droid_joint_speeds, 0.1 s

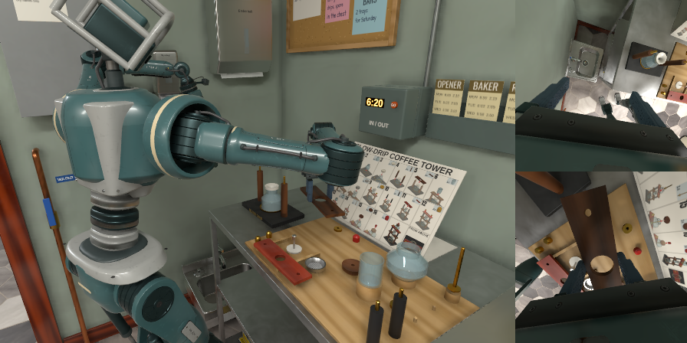R joints 70 64 -73 100 -99 89 -14, 457 -341 157, 1 1 -100, 76 -66 0, 57. L joints 136 46 -130 97 -60 65 -164, 511 226 349, 24 -19 -95, -40 -91 8, 110. Torso joints 443. Base. Camera -385 -722 566, 76 56 -33, 59 -81 -2

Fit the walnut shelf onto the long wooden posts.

[0.46, -0.49, 0.19, -0.07, 0.20, 0.60, 0.20, 0.58, 0.00, 0.00, 0.00, 0.00, 0.00, 0.00, 0.00, 0.00, 0.000, 0.000, 0.000, 0.00]
